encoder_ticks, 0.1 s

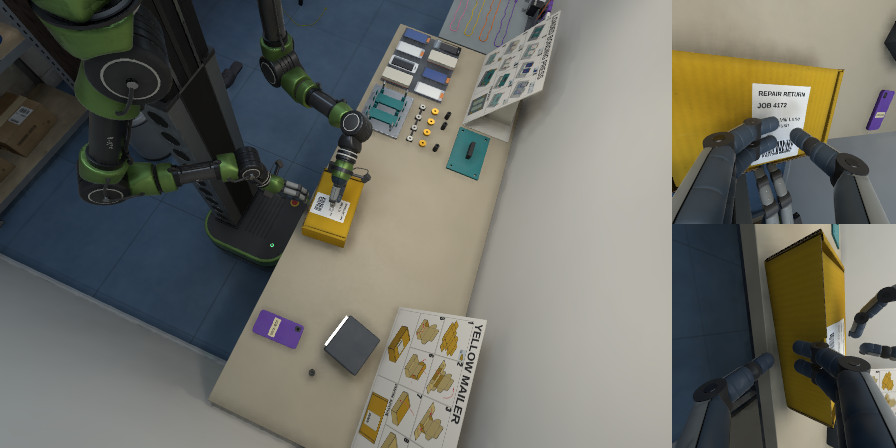R joints -42 -39 122 -4 -66 34, 315 -91 891, 81 20 -56, 57 1 82, 20, tips 0 -19 145, 12 18 147, -12 18 147. L joints -24 -2 105 57 -71 116, 426 -83 961, 3 -41 -91, 8 -91 41, 12, tips 0 15 145, 12 -14 147, -12 -14 146. Torso joints 728. Base. Camera 538 -509 1887, -8 36 -93, 92 39 8
1571,1603,3432,2006,1300,2432,20,0,-19,145,12,18,147,-12,18,147,1775,2024,3246,2691,1235,3365,12,0,15,145,12,-14,147,-12,-14,146,728,0,0,2048

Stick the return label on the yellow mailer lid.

1571,1603,3432,2006,1300,2432,21,0,-20,145,12,18,147,-12,19,147,1775,2013,3224,2695,1263,3342,12,0,15,146,12,-14,147,-12,-15,147,728,0,0,2048
